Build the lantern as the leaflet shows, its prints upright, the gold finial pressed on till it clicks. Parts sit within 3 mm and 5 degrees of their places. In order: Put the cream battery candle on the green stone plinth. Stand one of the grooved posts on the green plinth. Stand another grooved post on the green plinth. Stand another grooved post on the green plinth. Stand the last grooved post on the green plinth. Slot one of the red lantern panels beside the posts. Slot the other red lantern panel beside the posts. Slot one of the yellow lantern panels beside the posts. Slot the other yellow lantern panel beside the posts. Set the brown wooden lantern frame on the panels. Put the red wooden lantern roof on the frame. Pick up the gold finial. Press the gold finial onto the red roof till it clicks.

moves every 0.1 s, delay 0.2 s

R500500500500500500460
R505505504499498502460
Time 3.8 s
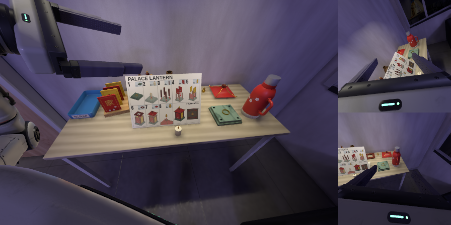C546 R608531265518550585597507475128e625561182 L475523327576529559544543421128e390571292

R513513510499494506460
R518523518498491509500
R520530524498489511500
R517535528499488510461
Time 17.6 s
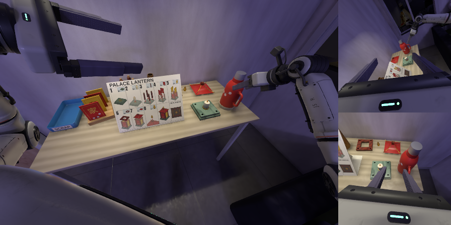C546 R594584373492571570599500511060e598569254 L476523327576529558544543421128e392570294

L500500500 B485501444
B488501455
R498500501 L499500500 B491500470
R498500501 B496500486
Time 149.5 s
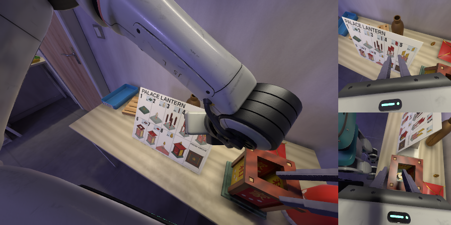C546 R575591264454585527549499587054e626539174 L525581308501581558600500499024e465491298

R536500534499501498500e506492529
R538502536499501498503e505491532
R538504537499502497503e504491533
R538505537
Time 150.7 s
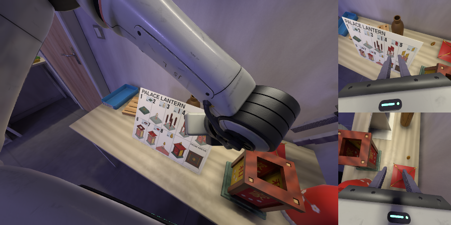C546 R622596307463590523554501584057e629534219 L525582308501581558600500499024e465491298

R519544516499502496500
R513544510499501496500
R507538505
R503525502
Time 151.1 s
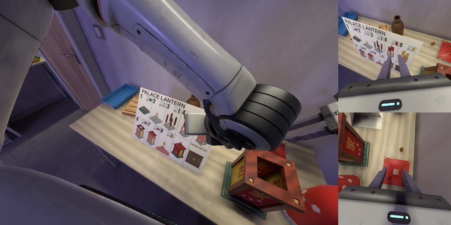C546 R633611317467592521556501583057e624539235 L525581308501581558600500499024e465491298

R501511501500501499500
hold
hold
hold
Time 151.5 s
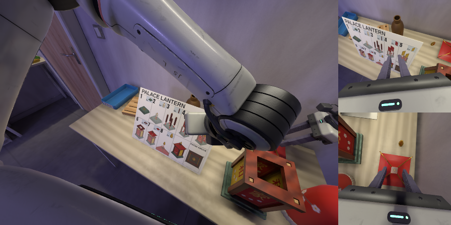C546 R634622318469593521556500583057e621545239 L525581308501581558600500499024e465491298

R499512501
R497523503
R496524503
R497518502
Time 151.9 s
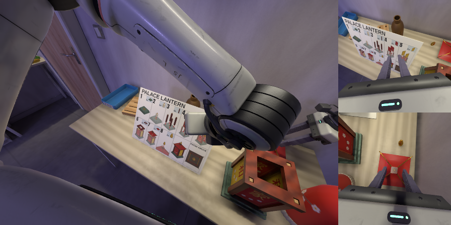C546 R634624319469593521556500583057e621545239 L525581308501581558600500499024e465491298

R499509501
hold
hold
R500500500500500500460
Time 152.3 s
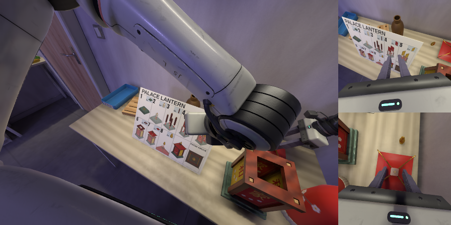C546 R633632319469593521556500583057e619550242 L525581308501581558600500499024e465491298

R500500500500500500460
R500500500500500500460
hold
R500500500500500500460
hold
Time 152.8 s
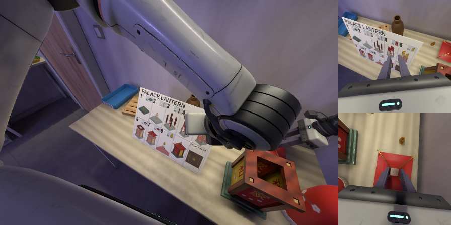C546 R633632319469593521556500583029e619550242 L525581308501581558600500499024e465491298

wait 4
R500484500
R500466500
R500452500500499500500
R500446499500498500500
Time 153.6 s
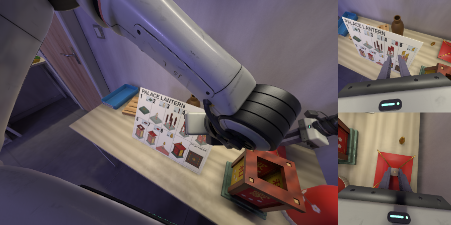C546 R633630319469593521556500583025e620548241 L525581308501582558600500499024e465491298

R499443499
R496444497500499500500e504473492
R491447492e506474487
R485450488500498501500e506477481
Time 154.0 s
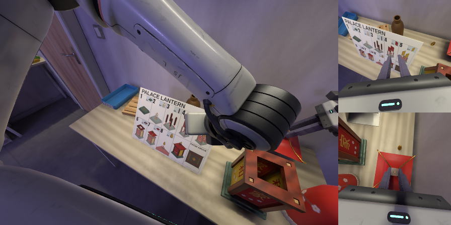C546 R633607319469593520555500583025e623538237 L525581308501581558600500499024e465491298

R479458482
R473466477500498500500
R466474471
R461481467500498501500
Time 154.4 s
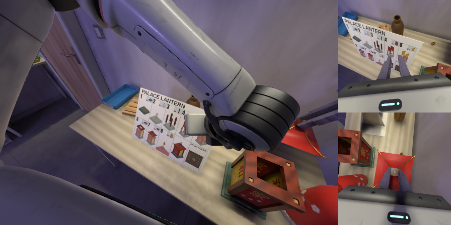C546 R627586314469593520553500585025e625528229 L525582308501582558600500499024e465491298

R459490465
R457496464
R456499464499499501500
R457501464499498501500
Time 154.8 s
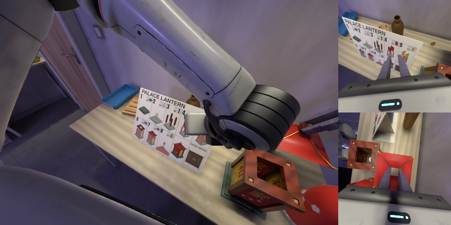C546 R610578301469593519552499586025e629527213 L525582308501582558600500499024e465491298

R457503465e501502476
R458504466500499501500
R465506470500499501500
R474508477
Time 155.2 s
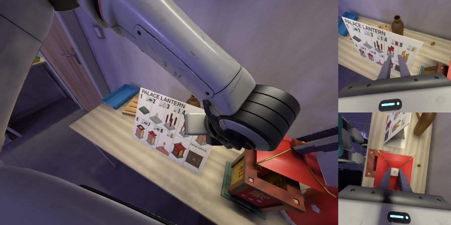C546 R591578285469593519550499586025e630529201 L525582308501582558600500499024e465491298

R485505489499499501500
R495501497
hold
R500500500
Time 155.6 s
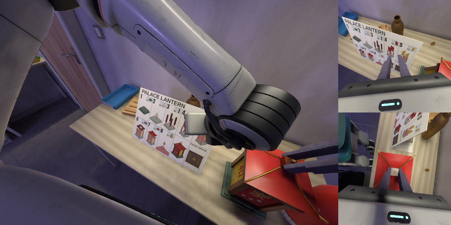C546 R579581276469593518549499587025e630531195 L525581308501582558600500499024e465491298

hold
R500502501
R501503502
R501504501
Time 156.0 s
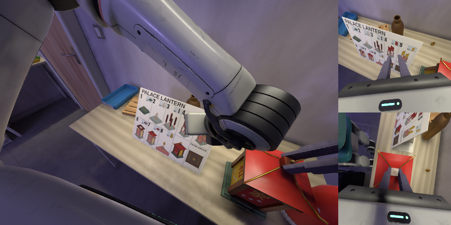C546 R579581276468593518549500587025e630531196 L525581308501581558600500499024e465491298

R500504500
R499504500
R500504500
R500504500
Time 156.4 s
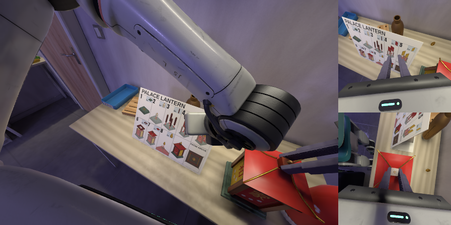C546 R579583276468593518549500587025e630531196 L525581308501581558600500499024e465491298

R500504500
hold
R501501500500500500500
R500501500
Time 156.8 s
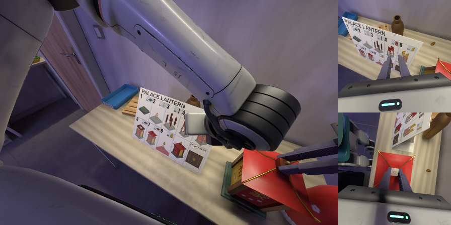C546 R579585276468593518549500587025e631531195 L525581308501581558600500499024e465491298

hold
hold
R500499500
hold
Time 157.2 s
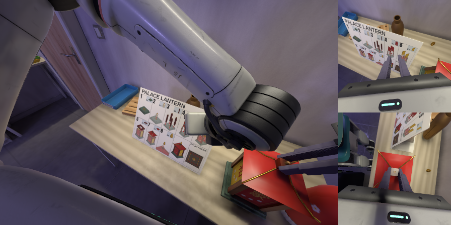C546 R579585276468593518549500587025e631532195 L525581308501581558600500499024e465491298

hold
hold
R500500500500500500523
hold
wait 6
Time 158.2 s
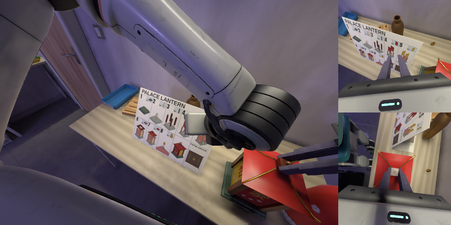C546 R579585276468593518549500587034e631532195 L525581308501581558600500499024e465491298

R500499500
R502489499
R504476498
R505472500500502500497
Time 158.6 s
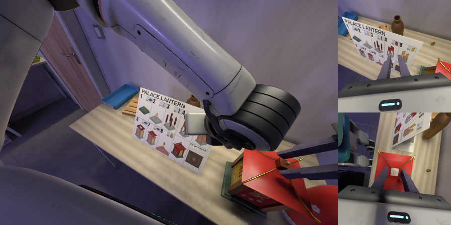C546 R579584276468593518549500587048e631531195 L525581308501581558600500499024e465491298

R504476502500503500500
R505485511500505500500
R508494521500507500500
R511502532500508500500
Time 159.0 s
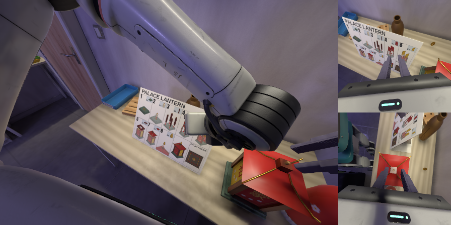C546 R582573277469593520553500585045e630529197 L525581308501581558600500499024e465491298

R515509542500508499500
R516514547500507499500e497491531
R516516548500507500500
R516517547500507499500
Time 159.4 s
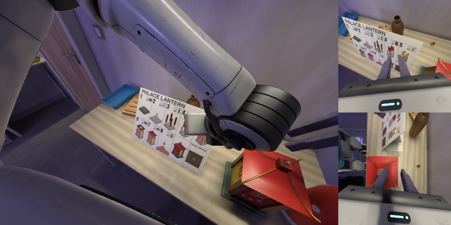C546 R587575292471593522561500579045e630527205 L525581308501581558600500499024e465491298

R517518547500507499500
R516520547501508499500
R516522546501509499500
R516526544501509499500e488504532
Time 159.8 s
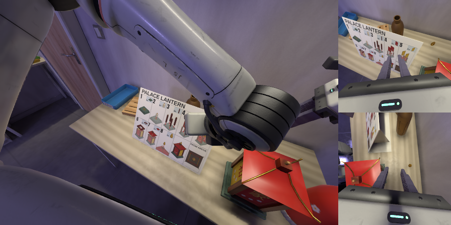C546 R595582312474593524569501572045e628525221 L525582308501581558600500499024e465491298

R515531541501509499500
R513536536501509499500
R511541532501510499500
R509545525500510499500
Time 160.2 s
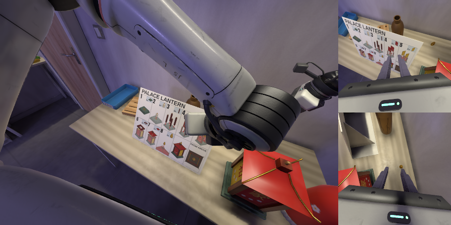C546 R601595330478594527578501562045e623528236 L525582308501581558600500499024e465491298

R508549519500510499500
R506551513501509499500
R504551508501508500500
R502544504501506500500
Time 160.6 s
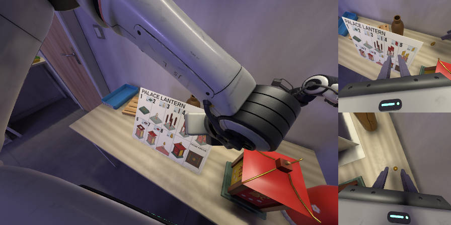C546 R605618341483594529587500549045e616539248 L525582308501581558600500499024e465491298

R500534501501504499500
R500520500500502499500
hold
hold
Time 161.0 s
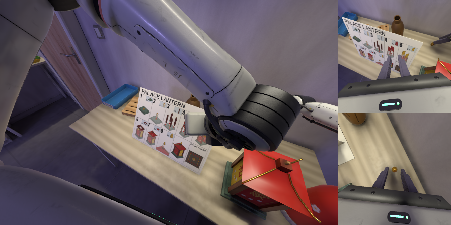C546 R606632342485594531590500543045e615545249 L525582308501581558600500499024e465491298

hold
R500511502
R499522504
R498523504
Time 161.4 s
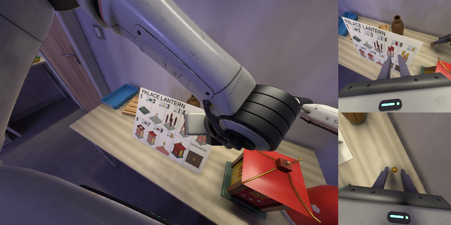C546 R606633342486594531590500543045e614546250 L525581308501581558600500499024e465491298

R499516503
R500508501
hold
R500501500
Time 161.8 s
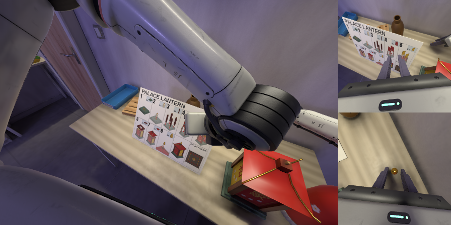C546 R606642344485594530590500543045e611552253 L525582308501581558600500499024e465491298

R500501500500500500460
R500500500500500500460
R500499500500500500460
hold
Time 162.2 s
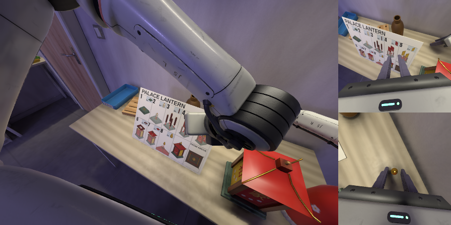C546 R606642344485594531590500543045e611552253 L525582308501581558600500499024e465491298

R500500500500500500465
hold
R500501500
hold
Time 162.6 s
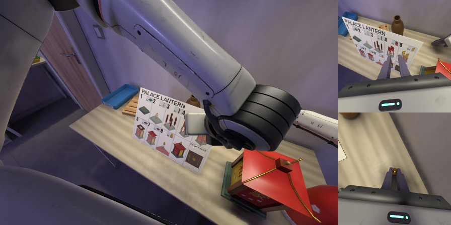C546 R606642344486594531590500543015e611552253 L525582308501581558600500499024e465491298

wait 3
R500485499e505489497
R500469498e509477495
R499455496500499500500e512473490
R497450491e514473486
R495449487500499500500e514472483
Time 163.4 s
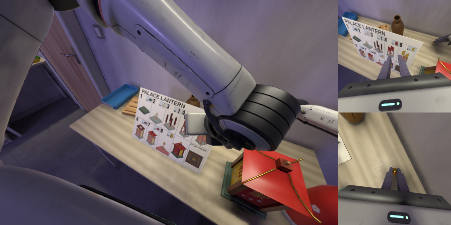C546 R605633343486594531590500543015e613547252 L525581308501581558600500499024e465491298

R494451482499498501500e514474479
R492454477499498501500e514475475
R490457472
R488461467499499500500
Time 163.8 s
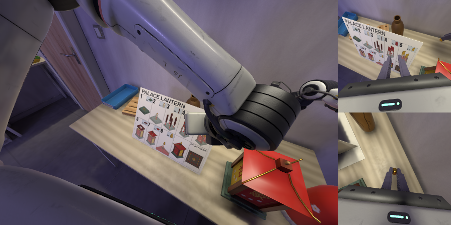C546 R602609335485594531589500545015e621532241 L525582308501581558600500499024e465491298

R487463464500498500500
R486467462
R486470459499498501500
R485472458
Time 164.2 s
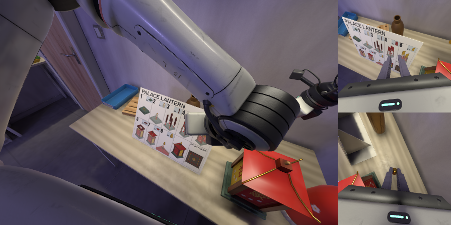C546 R597594322485594531588499547015e625526230 L525582308501582558600500499024e465491298

R485472458
R484472457499499501500e505495468
R484473457499498501500e503495470
R485475456
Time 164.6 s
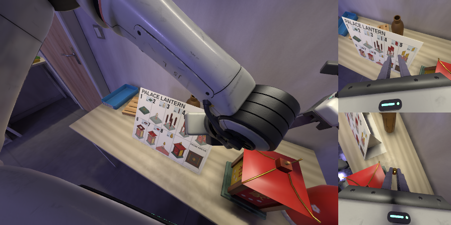C546 R591581304484594531588499548015e629524215 L525582308501582558600500499024e465491298

R485477457
R486483461499499500500
R488490468499498500500
R491500477
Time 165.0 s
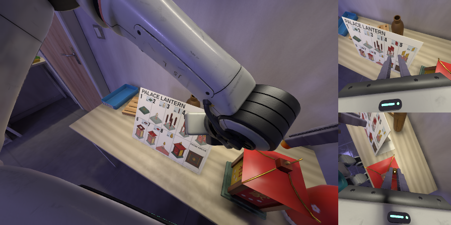C546 R584570285484594531587499549015e630524201 L525581308501582558600500499024e465491298

R494508485499499501500
R497507492
hold
hold
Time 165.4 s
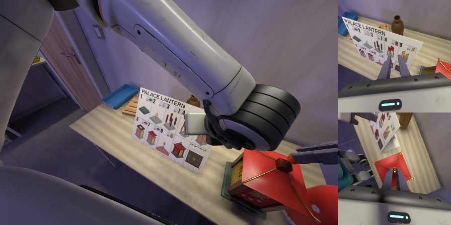C546 R580571276483594530586500551015e630527194 L525581308501582558600500499024e465491298

R500500500
R500501500
R500503501499500500500
R501504501497500500500
R501505501
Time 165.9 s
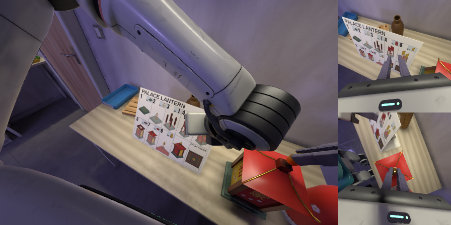C546 R580571276482594529586500551015e630527194 L525581308501581558600500499024e465491298

R500505501
R500505500
R500505500
R500505500
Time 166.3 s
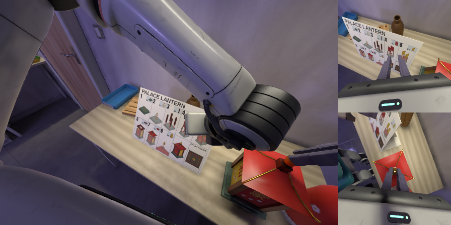C546 R580574276482595527586501551015e630527195 L525581308501581558600500499024e465491298

R500505500
hold
hold
hold
